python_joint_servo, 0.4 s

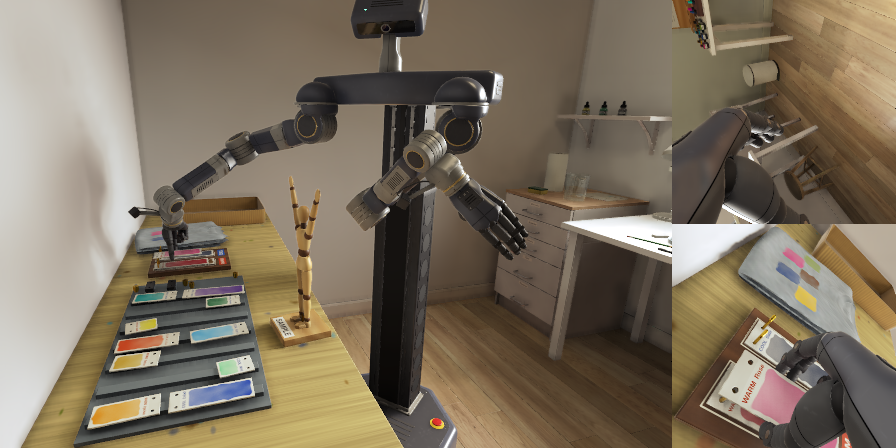R joints 83 73 -113 65 48 -83 126, 305 -643 66, -2 -2 -100, -61 -79 3, 51, tips 15 13 125, 24 80 126, 7 79 125, -10 41 62, -21 40 56. L joints -69 46 82 135 -95 -93 -35, 199 341 276, -70 29 -65, -58 -76 29, 96, tips 15 12 123, 21 -106 124, 4 -106 125, -13 -107 122, -28 -104 102. Torso joints 608. Base. Camera 1071 516 533, -80 -53 -27, -55 83 1
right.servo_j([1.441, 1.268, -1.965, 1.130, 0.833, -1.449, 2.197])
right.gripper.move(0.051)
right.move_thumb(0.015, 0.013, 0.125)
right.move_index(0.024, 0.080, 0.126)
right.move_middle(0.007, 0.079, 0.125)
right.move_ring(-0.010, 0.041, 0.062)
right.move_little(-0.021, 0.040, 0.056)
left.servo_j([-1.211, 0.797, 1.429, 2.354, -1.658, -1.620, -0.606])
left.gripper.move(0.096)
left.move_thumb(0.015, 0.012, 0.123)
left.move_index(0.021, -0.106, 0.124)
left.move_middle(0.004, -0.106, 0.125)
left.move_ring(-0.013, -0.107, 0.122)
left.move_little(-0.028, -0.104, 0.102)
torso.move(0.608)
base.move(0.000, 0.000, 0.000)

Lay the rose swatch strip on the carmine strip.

right.servo_j([1.436, 1.258, -1.966, 1.120, 0.828, -1.442, 2.200])
right.gripper.move(0.036)
right.move_thumb(0.016, 0.018, 0.124)
right.move_index(0.024, 0.078, 0.126)
right.move_middle(0.007, 0.078, 0.126)
